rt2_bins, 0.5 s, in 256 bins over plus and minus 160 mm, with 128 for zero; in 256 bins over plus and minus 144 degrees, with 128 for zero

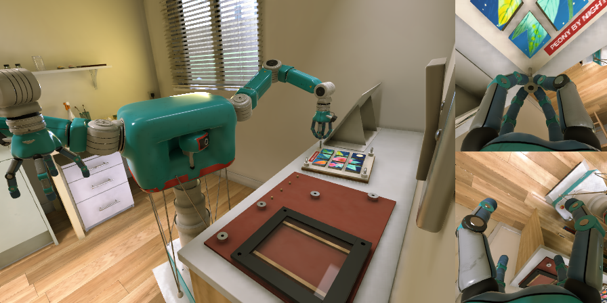R 272 -410 233, 0 0 -100, 0 100 0, 120, tips 0 -67 123, 66 0 123, 0 66 123, -66 0 123. L 243 608 82, 0 0 -100, 37 -93 0, 15, tips 0 14 123, 14 0 123, 0 -15 123, -14 0 123. Base. Camera 889 -309 472, -79 48 -38, 55 83 -8

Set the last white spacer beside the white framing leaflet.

0 128 128 128 128 128 128 12 128 128 128 128 128 128 128 128 128 128 128 128 127 130 128 128 128 128 254 128 127 128 127 128 127 128 128 128 129 128 128 128 128 128
